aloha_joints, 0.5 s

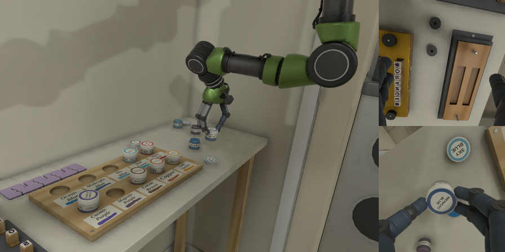R joints -3 -16 108 -36 -109 -69, 331 -266 91, 1 1 -100, 42 91 1, 33, tips 0 -27 144, 12 24 146, -12 22 146. L joints 47 42 33 -28 -110 -47, 408 640 119, -7 -8 -99, -100 -5 7, 126, tips 0 75 145, 12 -74 147, -12 -74 147. Torso joints 788. Base. Camera -63 523 378, 49 -81 -31, -84 -54 8
[0.817, 0.740, 0.581, -0.487, -1.927, -0.820, 1.00, 0.000, 0.075, 0.145, 0.012, -0.074, 0.147, -0.012, -0.074, 0.147, -0.056, -0.276, 1.888, -0.635, -1.902, -1.200, 0.26, 0.000, -0.027, 0.144, 0.012, 0.024, 0.146, -0.012, 0.022, 0.146, 0.788, 0.000, 0.000, 0.000]

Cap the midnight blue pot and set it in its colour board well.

[0.818, 0.740, 0.581, -0.487, -1.926, -0.820, 1.00, 0.000, 0.075, 0.145, 0.012, -0.074, 0.147, -0.012, -0.074, 0.147, -0.451, -0.128, 1.760, -0.616, -1.958, -1.157, 0.14, 0.000, -0.006, 0.137, 0.012, 0.006, 0.140, -0.012, 0.004, 0.140, 0.788, 0.000, 0.000, 0.000]
